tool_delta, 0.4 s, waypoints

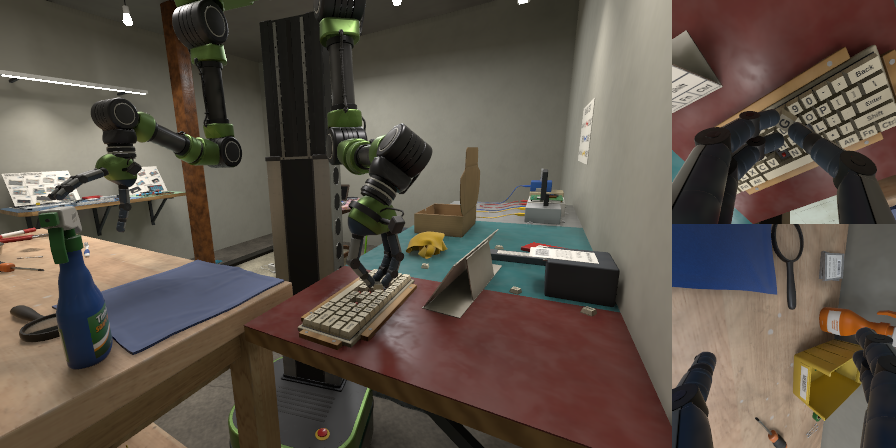R -561 101 729, -27 77 -58, -33 -64 -69, 126, tips 0 -75 146, 12 74 147, -12 74 147. L 66 225 568, 5 100 1, -94 5 -35, 5, tips 0 13 146, 12 -13 148, -12 -6 146. Base. Camera 296, -1 21 98, 100 4 0

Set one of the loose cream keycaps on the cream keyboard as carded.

R500500500i500500500m500500500 L439484502499502548495t500497500i500504499m500500500 B500500500
